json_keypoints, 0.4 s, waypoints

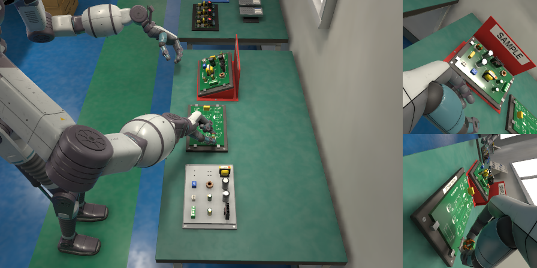R 682 -31 71, 71 5 -70, -2 100 5, 10, tips 22 36 153, 23 78 155, 9 55 79. L 492 427 101, 27 -87 -41, -78 -45 44, 30, tips 21 -33 153, 30 -83 154, 6 -83 154. Base. Camera 669 -1013 1122, -2 69 -73, 100 4 1
{"right": {"points": [597.1, -37.4, 155.6, 682.4, -46.4, 70.3, 681.7, -16.2, 71.7], "thumb": [21.5, 36.1, 153.0], "index": [23.3, 78.0, 154.9], "middle": [8.9, 55.4, 78.7]}, "left": {"points": [460.4, 531.2, 150.1, 473.1, 415.5, 111.8, 511.7, 437.7, 89.8], "thumb": [21.5, -33.1, 153.4], "index": [29.7, -83.0, 154.5], "middle": [6.0, -83.4, 154.3]}, "base": [0.0, 0.0, 0.000]}

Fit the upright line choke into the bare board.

{"right": {"points": [604.1, 63.3, 156.0, 689.3, 59.4, 71.0, 688.8, 79.4, 71.9], "thumb": [22.4, 43.7, 151.1], "index": [24.3, 70.1, 152.8], "middle": [8.9, 56.4, 78.1]}, "left": {"points": [460.2, 531.2, 150.3, 472.8, 415.4, 112.2, 511.8, 437.8, 89.9], "thumb": [21.2, -32.5, 153.2], "index": [29.7, -82.6, 154.7], "middle": [6.0, -83.7, 154.0]}, "base": [0.0, -0.1, 0.000]}
